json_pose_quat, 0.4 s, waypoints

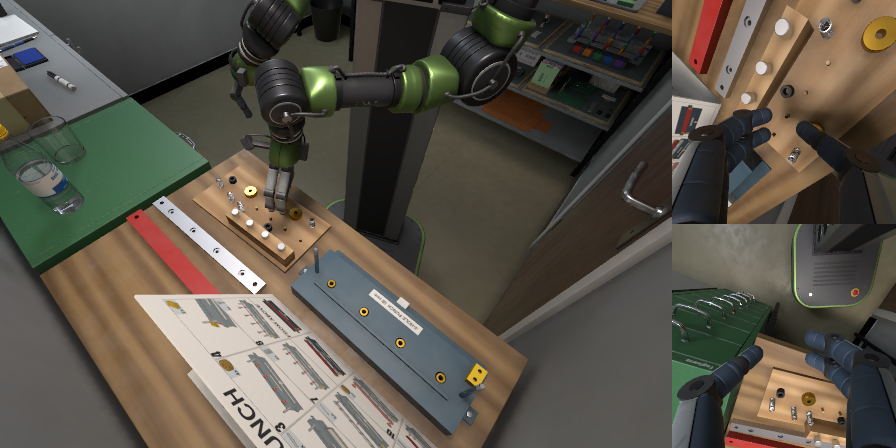R 147 -295 103, 0 0 -100, -5 100 0, 42, tips 0 -30 146, 12 29 147, -12 29 146. L 364 -142 78, 43 -3 -90, -89 -16 -42, 24, tips 0 21 145, 12 -20 146, -12 -20 147. Base. Camera 733 97 604, -55 -17 -82, -33 95 2
{"right": {"position": [0.147, -0.295, 0.103], "rotation": [0.000, -0.025, 1.000, -0.002], "gripper": 0.042, "thumb": [0.000, -0.030, 0.146], "index": [0.012, 0.029, 0.147], "middle": [-0.012, 0.029, 0.146]}, "left": {"position": [0.364, -0.142, 0.078], "rotation": [0.132, -0.740, 0.636, -0.175], "gripper": 0.024, "thumb": [0.000, 0.021, 0.145], "index": [0.012, -0.020, 0.146], "middle": [-0.012, -0.020, 0.147]}, "base": [0.000, 0.000, 0.000]}

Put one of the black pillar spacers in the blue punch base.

{"left": {"position": [0.324, -0.244, 0.069], "rotation": [0.009, -0.894, 0.444, -0.049], "index": [0.012, -0.020, 0.147]}}
